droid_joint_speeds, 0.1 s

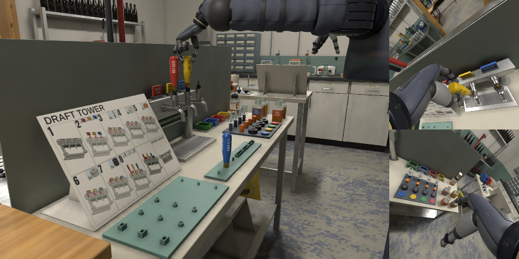R joints 111 94 -89 129 -99 78 -144, 420 -380 1226, 0 0 -100, 100 0 0, 96, tips 15 -12 123, 21 106 124, 4 106 125, -13 107 122, -28 104 102. L joints 91 41 -79 83 54 -94 74, 658 288 1198, -2 -1 -100, -80 -60 3, 24, tips 16 -27 124, 24 -65 125, 6 -67 125, -10 -40 60, -21 -41 54. Torso joints 823. Base. Camera -282 1060 1233, 73 -63 -26, -65 -76 0

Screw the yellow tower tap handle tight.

[0.00, 0.00, 0.00, 0.00, 0.00, 0.00, 0.01, 0.00, 0.000, 0.000, 0.000, 0.000, 0.000, 0.000, 0.000, 0.000, 0.000, 0.000, 0.000, 0.000, 0.000, 0.000, 0.000, -0.18, 0.38, 0.27, 0.03, 0.68, 0.96, -2.08, 0.90, 0.000, 0.000, 0.000, 0.000, 0.000, 0.000, 0.000, 0.000, 0.000, 0.001, -0.010, -0.017, 0.000, 0.000, 0.000, 0.000, 0.000, 0.000, 0.00]
